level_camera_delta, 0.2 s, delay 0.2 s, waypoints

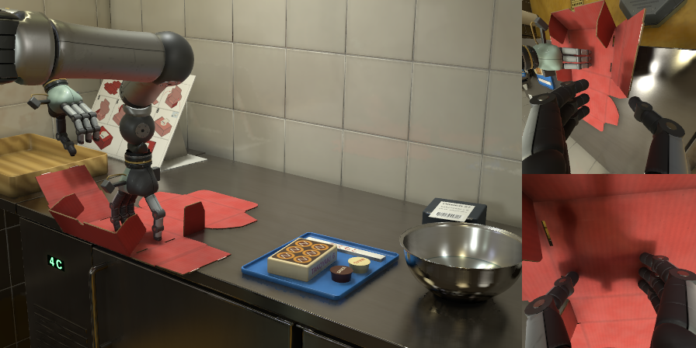R -270 612 1676, -1 100 1, -76 -1 65, 90, tips 0 -55 144, 23 52 146, 0 52 146, -23 53 146. L -441 461 1865, 41 83 -38, -64 56 53, 59, tips 0 39 145, 23 -38 147, 0 -37 147, -23 -37 147. Base. Camera 632, 0 28 96, 100 0 0

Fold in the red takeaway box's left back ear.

R500510498498500499498t500501500i500499500m500500500r500499500 L550530540500500501512t500507500i500493500m500493500r500493500 B500500500
